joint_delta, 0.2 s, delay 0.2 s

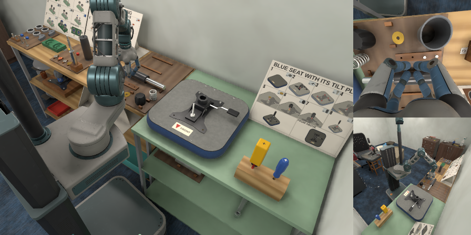R joints -24 -18 32 107 0 42 -7, 496 322 88, 0 -1 -100, 65 76 -1, 17, tips 0 -18 157, 18 0 157, 0 18 158, -18 0 158. Torso joints 585. Base. Camera -169 -617 921, 52 46 -72, 68 -73 2

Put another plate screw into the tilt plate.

R462498523473496499563501t500501500i499500500m500500500r500500500 B500500500
